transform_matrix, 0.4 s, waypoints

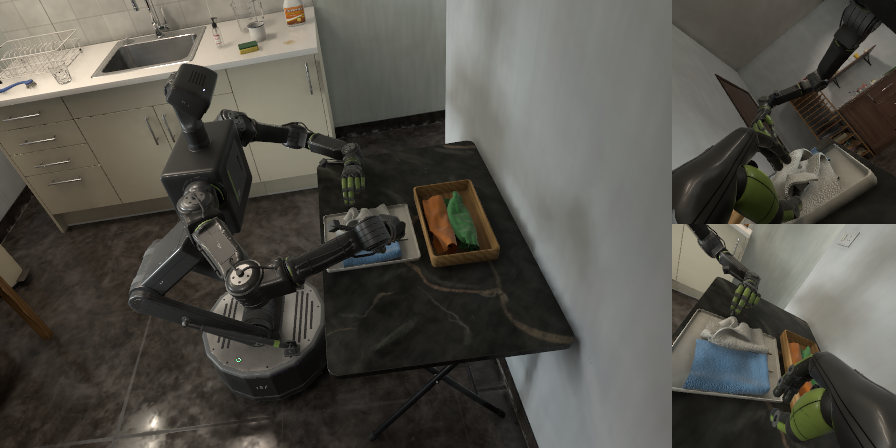R 522 -293 149, 0 17 -99, 35 92 16, 12, tips 15 33 124, 24 60 125, 6 61 125, -10 40 66, -22 39 59. L 427 7 58, -1 -78 -62, -1 62 -78, 40, tips 15 -19 124, 23 -75 125, 6 -74 125, -10 -40 66, -22 -39 60. Base. Camera 525 -1177 1029, -10 74 -66, 99 0 -15
right matrix: -0.937 0.348 0.004 0.522 0.344 0.923 0.172 -0.293 0.056 0.163 -0.985 0.149; gripper: 0.012; thumb: 0.015 0.033 0.124; index: 0.024 0.060 0.125; middle: 0.006 0.061 0.125; ring: -0.010 0.040 0.066; little: -0.022 0.039 0.059
left matrix: -1.000 -0.006 -0.011 0.427 0.005 0.624 -0.781 0.007 0.011 -0.781 -0.624 0.058; gripper: 0.040; thumb: 0.015 -0.019 0.124; index: 0.023 -0.075 0.125; middle: 0.006 -0.074 0.125; ring: -0.010 -0.040 0.066; little: -0.022 -0.039 0.060
base: 0.000 0.000 0.000

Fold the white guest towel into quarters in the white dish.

right matrix: -0.937 0.348 0.004 0.522 0.344 0.923 0.173 -0.294 0.057 0.163 -0.985 0.149; gripper: 0.013; little: -0.021 0.039 0.059
left matrix: -1.000 -0.006 -0.010 0.415 0.004 0.624 -0.782 -0.048 0.011 -0.782 -0.624 0.046; middle: 0.007 -0.074 0.125; little: -0.021 -0.040 0.059
